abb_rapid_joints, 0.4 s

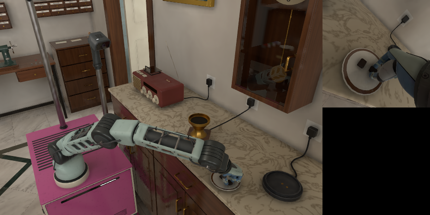R joints -21 52 22 45 13 62 -56, 959 430 18, -1 1 -100, 11 99 1, 6, tips 13 27 105, 13 54 105, 6 38 53, -9 35 47, -18 35 43. Camera 1435 -144 755, -76 44 -49, 52 85 -4
MoveAbsJ [-20.9,51.6,22.3,45.4,13.5,61.6,-56.0], vmax, fine, tool0;
g_MoveTo 6.0;
Set_thumb [12.8,27.0,104.5];
Set_index [12.7,53.6,105.4];
Set_middle [5.7,37.7,52.5];
Set_ring [-8.7,35.1,47.2];
Set_little [-18.1,34.6,43.1];

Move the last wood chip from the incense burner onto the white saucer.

MoveAbsJ [-21.1,51.6,22.2,44.2,13.3,62.7,-55.6], vmax, fine, tool0;
g_MoveTo 14.5;
Set_thumb [12.6,19.5,104.6];
Set_index [12.7,60.5,105.4];
Set_middle [5.6,37.2,53.2];
Set_ring [-8.4,34.9,47.4];
Set_little [-17.5,33.8,43.6];
